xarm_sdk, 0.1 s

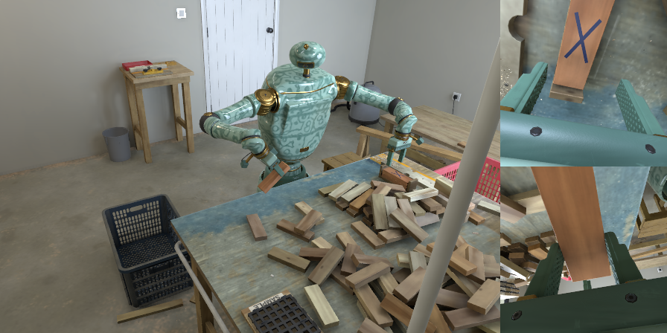R 469 -384 189, 1 59 -80, -100 1 -1, 46. L 561 223 111, 0 -6 -100, 6 -100 6, 77. Base. Camera 1551 -1138 935, -76 44 -48, 50 87 0
right.set_servo_cartesian([468.7, -383.8, 188.8, -179.6, 36.5, -90.4])
right.set_gripper_position(357)
left.set_servo_cartesian([560.9, 223.3, 111.5, 176.4, 0.2, 3.4])
left.set_gripper_position(596)
base.move(0.0, 0.0, 0.0)

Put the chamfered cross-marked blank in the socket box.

right.set_servo_cartesian([465.3, -454.7, 177.9, -180.3, 25.3, -90.7])
right.set_gripper_position(279)
left.set_servo_cartesian([564.7, 229.0, 108.2, 180.1, -0.2, -0.2])
